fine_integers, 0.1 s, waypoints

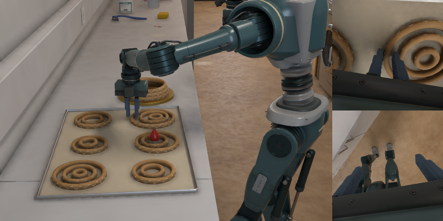R 314 -161 222, 0 0 -100, 0 -100 0, 110. L 457 332 27, 0 1 -100, -89 -45 -1, 20. Base. Camera -583 1612 689, 53 -76 -37, -82 -57 -1
31365,-16055,22158,-31413,0,4,11000,45703,33185,2668,-26681,16451,30,1999,0,0,0

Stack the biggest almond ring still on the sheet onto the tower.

31370,-16059,22157,-31413,3,4,11000,45703,33185,1868,-26719,16408,-78,1999,-13,-24,-2
